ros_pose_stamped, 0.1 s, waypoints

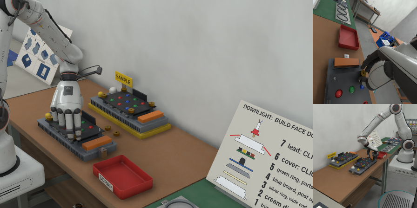R 414 53 80, 1 -1 -100, -65 -76 0, 29, tips 21 41 176, 33 92 178, 9 91 178, -14 58 89, -31 56 80. Base. Camera -459 -1275 909, 64 65 -41, 72 -69 1
pose: {position: {x: 0.4144, y: 0.0526, z: 0.0800}, orientation: {x: 0.937, y: -0.349, z: 0.004, w: 0.002}}
gripper: {position: 0.0289}
thumb: {thumb_x: 0.0207, thumb_y: 0.0413, thumb_z: 0.1761}
index: {index_x: 0.0334, index_y: 0.0916, index_z: 0.1785}
middle: {middle_x: 0.0087, middle_y: 0.0914, middle_z: 0.1781}
ring: {ring_x: -0.0143, ring_y: 0.0576, ring_z: 0.0893}
little: {little_x: -0.0311, little_y: 0.0563, little_z: 0.0798}
base: {forward: 0.0000, left: 0.0000, turn_left: 0.000}

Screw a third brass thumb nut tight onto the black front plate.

pose: {position: {x: 0.4150, y: 0.0524, z: 0.0792}, orientation: {x: 0.937, y: -0.349, z: 0.003, w: 0.002}}
gripper: {position: 0.0282}
thumb: {thumb_x: 0.0202, thumb_y: 0.0409, thumb_z: 0.1761}
index: {index_x: 0.0341, index_y: 0.0922, index_z: 0.1776}
middle: {middle_x: 0.0087, middle_y: 0.0918, middle_z: 0.1777}
ring: {ring_x: -0.0144, ring_y: 0.0580, ring_z: 0.0912}
little: {little_x: -0.0300, little_y: 0.0565, little_z: 0.0791}
base: {forward: -0.0002, left: -0.0002, turn_left: 0.000}
